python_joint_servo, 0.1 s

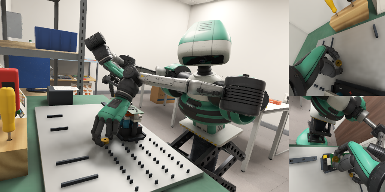R joints 118 27 -80 72 132 -109 -86, 509 -81 128, 1 -2 -100, -82 58 -2, 17, tips 14 29 125, 24 60 125, 7 62 125, -10 43 56, -22 41 51. L joints 121 29 -98 96 65 -91 97, 616 86 29, 0 0 -100, -87 -50 0, 37, tips 15 -21 125, 24 -73 125, 6 -73 125, -10 -40 66, -21 -39 60. Torso joints 122. Base. Camera 821 587 313, -54 -81 -24, -84 52 13
right.servo_j([2.052, 0.478, -1.391, 1.254, 2.305, -1.904, -1.510])
right.gripper.move(0.017)
right.move_thumb(0.014, 0.029, 0.125)
right.move_index(0.024, 0.060, 0.125)
right.move_middle(0.007, 0.062, 0.125)
right.move_ring(-0.010, 0.043, 0.056)
right.move_little(-0.022, 0.041, 0.051)
left.servo_j([2.115, 0.502, -1.717, 1.676, 1.135, -1.590, 1.685])
left.gripper.move(0.037)
left.move_thumb(0.015, -0.021, 0.125)
left.move_index(0.024, -0.073, 0.125)
left.move_middle(0.006, -0.073, 0.125)
left.move_ring(-0.010, -0.040, 0.066)
left.move_little(-0.021, -0.039, 0.060)
torso.move(0.122)
base.move(0.000, 0.000, 0.000)

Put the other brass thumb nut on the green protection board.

right.servo_j([2.051, 0.476, -1.392, 1.254, 2.303, -1.903, -1.510])
right.gripper.move(0.002)
right.move_thumb(0.015, 0.044, 0.121)
right.move_index(0.022, 0.053, 0.123)
right.move_middle(0.006, 0.056, 0.123)
right.move_little(-0.021, 0.041, 0.051)
left.servo_j([2.114, 0.502, -1.717, 1.675, 1.135, -1.590, 1.685])
left.gripper.move(0.033)
left.move_thumb(0.015, -0.025, 0.125)
left.move_index(0.024, -0.071, 0.125)
left.move_middle(0.006, -0.071, 0.125)
left.move_ring(-0.010, -0.039, 0.066)
left.move_little(-0.021, -0.039, 0.059)
